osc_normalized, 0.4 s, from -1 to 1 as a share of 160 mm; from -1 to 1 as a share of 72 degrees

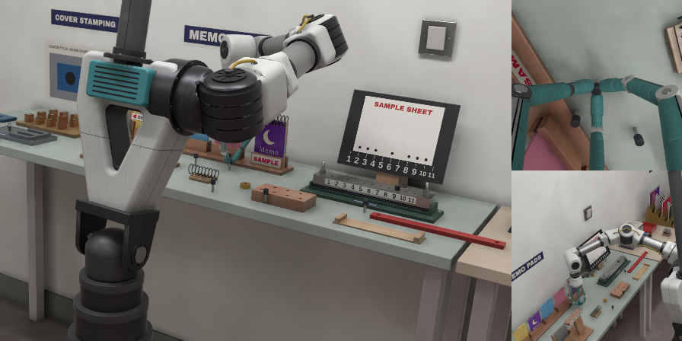R 615 134 34, 0 0 -100, -60 80 0, 7, tips 0 -10 198, 8 5 199, -9 5 199. Base. Camera -949 -852 530, 83 48 -27, 52 -85 7

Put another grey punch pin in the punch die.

[0.021, -0.160, 0.223, 0.000, 0.001, 0.021, 0.93, 0.000, 0.000, 0.000, 0.000, 0.000, 0.000, 0.000, 0.000, 0.000, 0.000, 0.000, 0.000]
